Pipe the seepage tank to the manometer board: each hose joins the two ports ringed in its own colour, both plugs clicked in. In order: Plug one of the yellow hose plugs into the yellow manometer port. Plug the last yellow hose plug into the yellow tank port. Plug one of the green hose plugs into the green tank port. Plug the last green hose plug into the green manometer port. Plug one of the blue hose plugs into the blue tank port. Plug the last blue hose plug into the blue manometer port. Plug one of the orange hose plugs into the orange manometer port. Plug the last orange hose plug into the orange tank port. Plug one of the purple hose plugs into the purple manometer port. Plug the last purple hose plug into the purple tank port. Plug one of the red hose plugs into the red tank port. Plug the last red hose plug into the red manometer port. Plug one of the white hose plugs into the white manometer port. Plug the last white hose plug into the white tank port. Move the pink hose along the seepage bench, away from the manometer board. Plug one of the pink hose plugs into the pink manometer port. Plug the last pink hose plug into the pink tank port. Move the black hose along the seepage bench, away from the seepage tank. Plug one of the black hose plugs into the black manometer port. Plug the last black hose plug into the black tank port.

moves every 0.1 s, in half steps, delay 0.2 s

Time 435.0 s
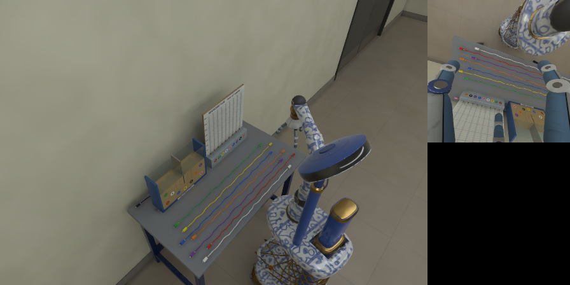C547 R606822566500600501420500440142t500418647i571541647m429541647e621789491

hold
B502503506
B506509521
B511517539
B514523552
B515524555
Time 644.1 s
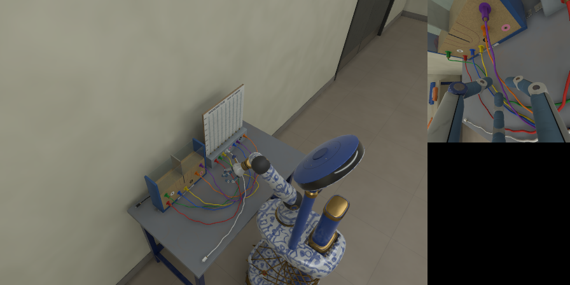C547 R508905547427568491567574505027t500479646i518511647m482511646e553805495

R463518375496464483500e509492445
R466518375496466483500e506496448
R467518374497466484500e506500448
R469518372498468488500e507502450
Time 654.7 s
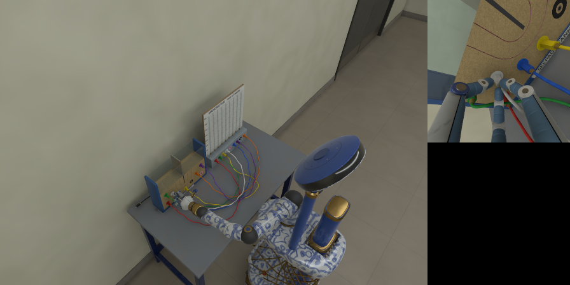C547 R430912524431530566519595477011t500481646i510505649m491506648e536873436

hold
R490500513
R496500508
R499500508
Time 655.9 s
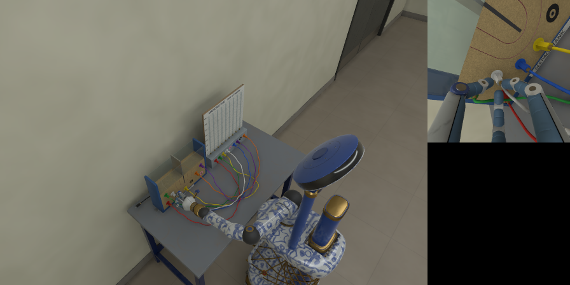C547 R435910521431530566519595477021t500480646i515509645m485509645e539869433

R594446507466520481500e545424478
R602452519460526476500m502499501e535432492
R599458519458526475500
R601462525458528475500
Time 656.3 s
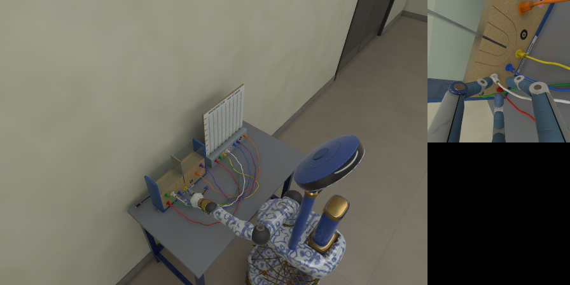C547 R452900519442548566524587458028t500479646i519511646m481511647e549854426

R601468525458528475500
R601470525457526473500
R604474525457526473500
R601480525461526475500
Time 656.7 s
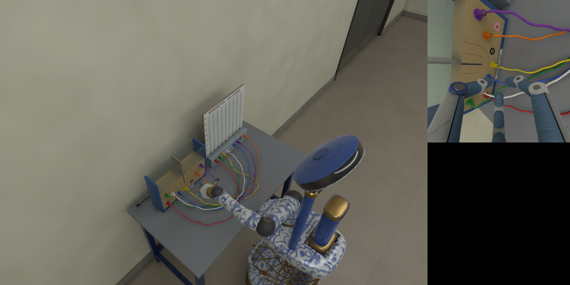C547 R477893523467578553527562426027t500479646i519511646m482511647e554835431

R597486523465524477500
R588490521471520480500
R578494518474516485500
R561496514478512487500
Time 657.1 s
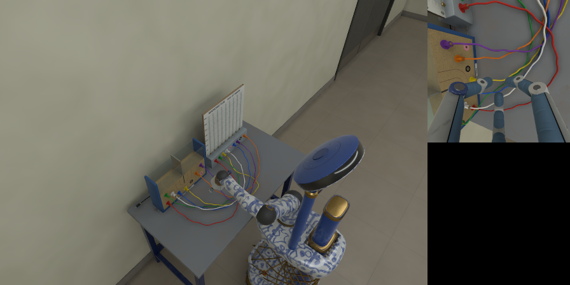C547 R496890526485592537522539411027t500479646i519511646m482511647e554826438

R547496513483510488500
R528498508
hold
hold
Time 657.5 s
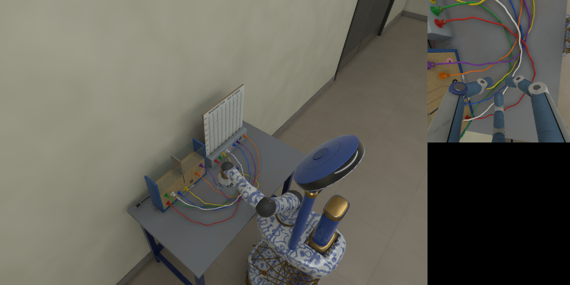C547 R508890529495597524517524405027t500479646i519511646m482511647e554820444

R500500500
hold
hold
hold
B500499500
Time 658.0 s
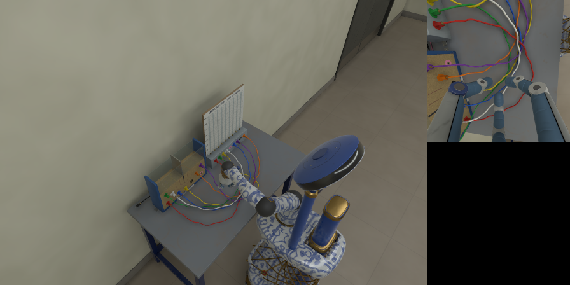C547 R509890529495597524517524405027t500479646i519511646m482511647e554820445

B500495500
B499490500
B499484500
B499479500
B499474500
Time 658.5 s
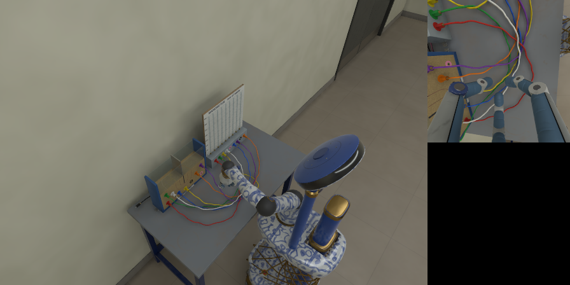C547 R510890530495597524517524405027t500479646i519511646m482511647e556820446

B498469500
B498464500
B498460500
B497456499
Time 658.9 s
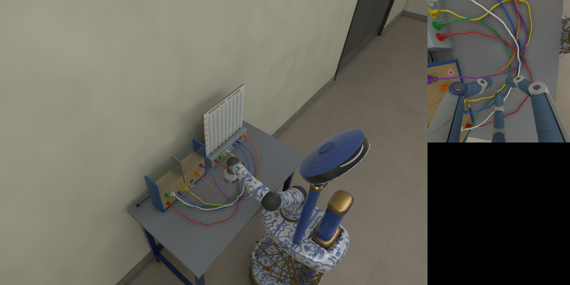C547 R519890539496597524517524405027t500479646i519511646m482511647e566820457

B497452499
B497448500
R503498503 B497446500
B497442500
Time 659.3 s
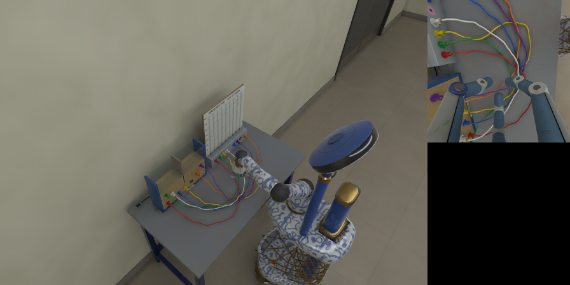C547 R533890553495597524517524405027t500479646i519511646m482511647e580820471

B497440500
B497438500
B496437500
B496436500
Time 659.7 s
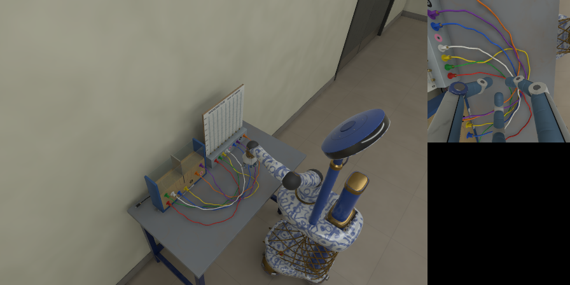C547 R548890569495597524517524405027t500479646i519511646m482511647e593820485

B496436499
B497435499
B497436500
B497437500
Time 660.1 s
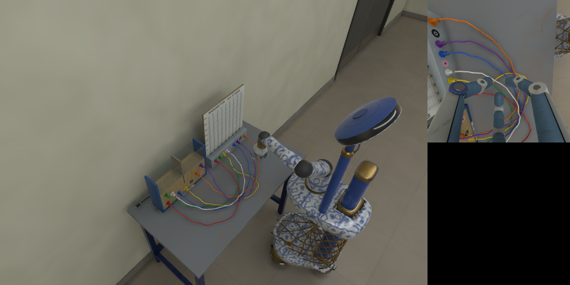C547 R567890588495597524517524405027t500479646i519511646m482511647e612820504

B496438500
B496439500
B497442500
B497445499
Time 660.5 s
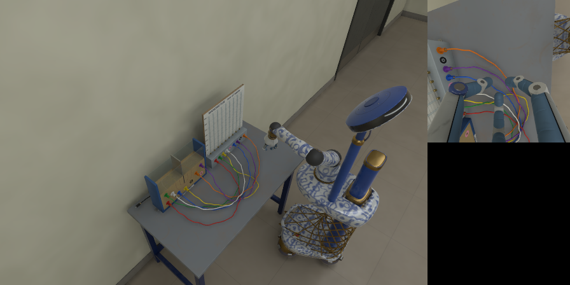C547 R589890610495597524517524404027t500479646i519511646m482511647e636820528

B497448499
B497451500
B498454500
B498460500
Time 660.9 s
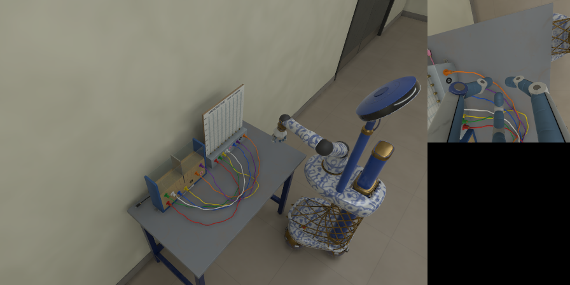C547 R603890625495597524517524404027t500479646i519511646m482511647e648820540

B498464500
B498469500
B498473500
B499479500
